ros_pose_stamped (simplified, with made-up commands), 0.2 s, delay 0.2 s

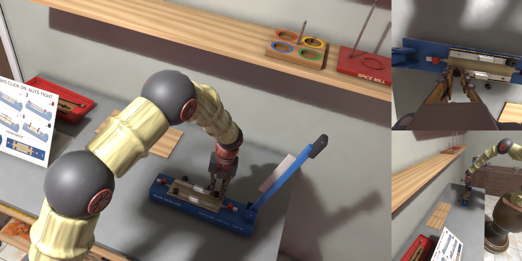R 624 -152 97, 0 0 -100, -27 96 0, 19. Base. Camera -122 -318 1081, 69 26 -68, 43 -90 9
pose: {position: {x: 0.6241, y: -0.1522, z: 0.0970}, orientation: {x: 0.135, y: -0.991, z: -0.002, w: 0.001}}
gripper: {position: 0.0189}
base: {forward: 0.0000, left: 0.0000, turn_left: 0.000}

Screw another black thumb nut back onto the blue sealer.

pose: {position: {x: 0.6237, y: -0.1527, z: 0.1016}, orientation: {x: 0.132, y: -0.991, z: -0.001, w: 0.002}}
gripper: {position: 0.0301}
